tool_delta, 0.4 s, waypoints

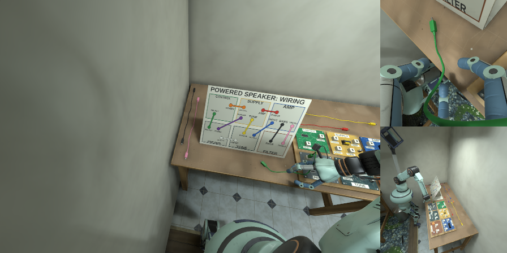R 452 698 203, -61 79 9, 78 61 -12, 54, tips 0 -35 147, 31 17 147, -30 17 146. Base. Camera 754, 0 84 54, 100 0 0

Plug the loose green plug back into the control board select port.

R499452418500500500500t500500500i500500499m500500500 B500500500
